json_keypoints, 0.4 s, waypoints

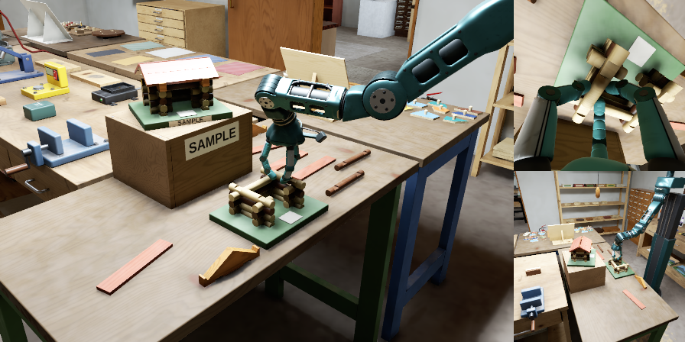R 558 117 93, 0 11 -99, 1 99 11, 24, tips 0 -23 153, 16 9 152, -17 10 152. Base. Camera -140 984 648, 60 -67 -44, -74 -67 1
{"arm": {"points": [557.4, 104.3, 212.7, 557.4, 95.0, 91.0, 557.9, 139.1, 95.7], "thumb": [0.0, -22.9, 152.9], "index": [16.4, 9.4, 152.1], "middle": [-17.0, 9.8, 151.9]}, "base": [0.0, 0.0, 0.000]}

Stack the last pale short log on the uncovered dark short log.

{"arm": {"points": [558.3, 105.2, 209.8, 558.4, 103.6, 89.0, 558.7, 132.3, 92.1], "thumb": [0.0, -15.2, 149.9], "index": [15.0, 6.3, 150.7], "middle": [-15.7, 6.6, 150.6]}, "base": [0.1, 0.0, 0.000]}
